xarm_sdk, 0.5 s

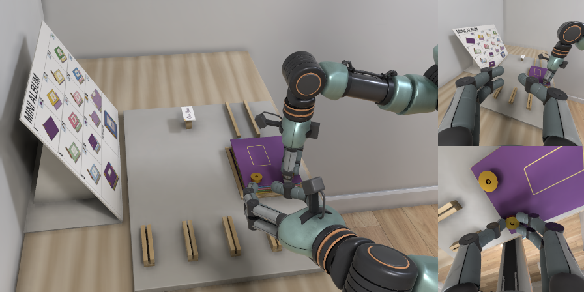R 341 -217 859, 0 0 -100, -42 -91 0, 14, tips 0 -16 145, 12 16 146, -12 15 146. L 474 41 1045, 28 -94 -20, -96 -29 0, 23, tips 0 21 145, 12 -20 146, -12 -19 146. Base. Camera 669 601 1554, -17 -79 -59, -98 19 3
right.set_servo_cartesian([340.6, -217.5, 859.0, -179.9, -0.2, -24.7])
right.set_gripper_position(94)
right.move_thumb(0.0, -15.7, 145.1)
right.move_index(11.5, 16.2, 145.7)
right.move_middle(-11.5, 14.6, 145.7)
left.set_servo_cartesian([474.3, 41.4, 1044.9, 179.2, -78.6, -72.5])
left.set_gripper_position(156)
left.move_thumb(0.0, 20.8, 144.8)
left.move_index(11.5, -19.6, 146.3)
left.move_middle(-11.5, -19.3, 146.2)
base.move(0.0, 0.0, 0.0)

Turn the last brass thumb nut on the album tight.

right.set_servo_cartesian([342.1, -218.9, 858.5, -180.0, -0.2, -37.4])
right.set_gripper_position(3)
right.move_thumb(0.0, -2.3, 139.2)
right.move_index(11.5, 5.4, 142.2)
right.move_middle(-11.5, 5.0, 142.9)
left.set_servo_cartesian([473.9, 41.4, 1045.0, 179.3, -78.6, -72.6])
left.set_gripper_position(157)
left.move_thumb(0.0, 20.9, 144.8)
left.move_index(11.5, -19.7, 146.2)
left.move_middle(-11.5, -19.4, 146.1)
base.move(0.0, -0.1, 0.0)
